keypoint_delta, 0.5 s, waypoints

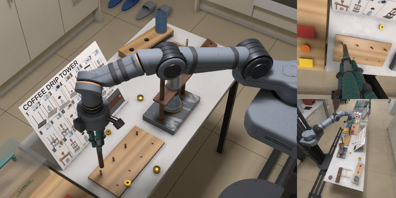R -168 1178 847, 0 100 0, -31 0 95, 16. Base. Camera 1369, 0 74 67, 100 0 0

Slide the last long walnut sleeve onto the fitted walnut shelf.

R603393635498500504501500495 B500500500
